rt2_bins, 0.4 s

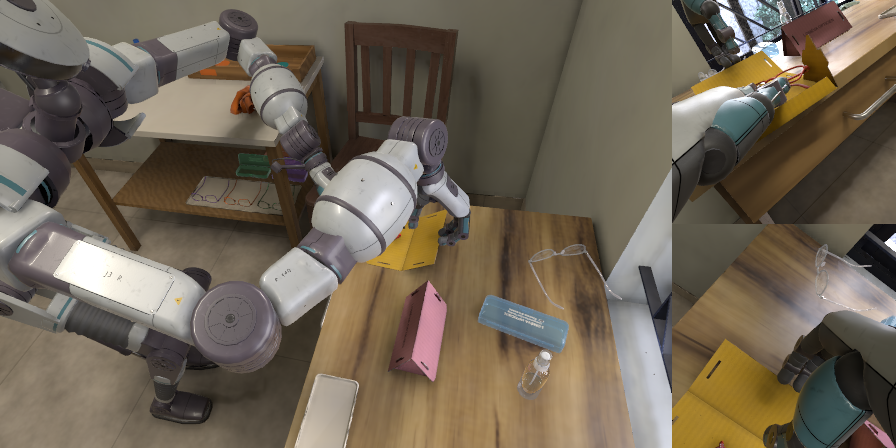R 851 10 830, -34 7 -94, 92 -16 -35, 50, tips 21 25 153, 30 94 155, 6 96 155. L 635 132 709, 10 -31 -95, -80 54 -26, 35, tips 73 -128 91, 37 -178 119, 6 -189 126. Base. Camera 766 -667 1548, -12 69 -71, 99 8 -10

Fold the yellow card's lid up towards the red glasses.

0 93 134 139 123 99 128 131 128 124 128 128 133 128 128 133 128 128 128 128 128 128 128 212 128 128 128 128 128 128 128 127 127 128 128 128
